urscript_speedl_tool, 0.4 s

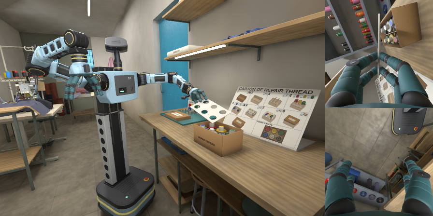R -339 59 644, 0 100 0, 55 0 83, 112, tips 19 -66 131, 19 66 131, -19 66 131, -19 -66 131. L 238 150 883, 29 29 -91, 19 92 35, 0, tips 19 6 131, 19 -7 131, -19 -7 131, -19 6 130. Base. Camera 354, -1 20 98, 100 5 0

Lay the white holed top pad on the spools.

speedl(in_tool([0.000, 0.000, 0.000, 0.00, 0.00, 0.00]), a=5) # right
rq_move(0) # right
set_thumb([0.000, 0.000, 0.000]) # right
set_index([0.000, 0.000, 0.000]) # right
set_middle([0.000, 0.000, 0.000]) # right
set_ring([0.000, 0.000, 0.000]) # right
speedl(in_tool([0.020, -0.018, 0.157, -0.03, -0.01, -0.31]), a=5) # left
rq_move(254) # left
set_thumb([0.000, 0.000, 0.000]) # left
set_index([0.000, 0.000, 0.000]) # left
set_middle([0.000, 0.000, 0.000]) # left
set_ring([0.000, 0.000, 0.000]) # left
set_base([0.000, 0.000, 0.000])
